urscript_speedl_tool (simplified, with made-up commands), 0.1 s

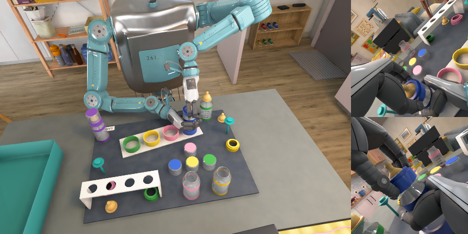R 69 665 610, 99 16 6, 6 0 -100, 3, tips 17 29 121, 22 51 120, 5 43 121. L 27 600 609, 0 100 0, -13 0 99, 43, tips 15 -13 124, 21 -72 125, 4 -71 125. Base. Camera 734, -3 72 69, 100 5 0

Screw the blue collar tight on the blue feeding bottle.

right: speedl(in_tool([0.000, 0.000, 0.000, 0.00, 0.00, 0.00]), a=5)
right: rq_move(255)
right: set_thumb([0.000, 0.000, 0.000])
right: set_index([0.000, 0.000, 0.000])
right: set_middle([0.000, 0.000, 0.000])
left: speedl(in_tool([-0.006, 0.003, -0.002, -0.01, -0.06, 1.92]), a=5)
left: rq_move(179)
left: set_thumb([0.000, 0.000, 0.000])
left: set_index([0.000, 0.000, 0.000])
left: set_middle([0.000, 0.000, 0.000])
set_base([0.000, 0.000, 0.00])
